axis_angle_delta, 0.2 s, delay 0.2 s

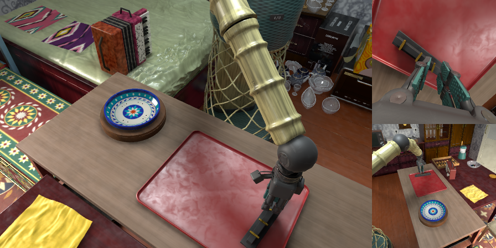R 938 -222 79, 0 -1 -100, -90 44 0, 26. Camera 1304 -523 829, -68 9 -73, 12 99 1

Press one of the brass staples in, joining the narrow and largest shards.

position: 0.0 0.0 -1.0; rotation: 0.38 -0.77 0.52 0.4
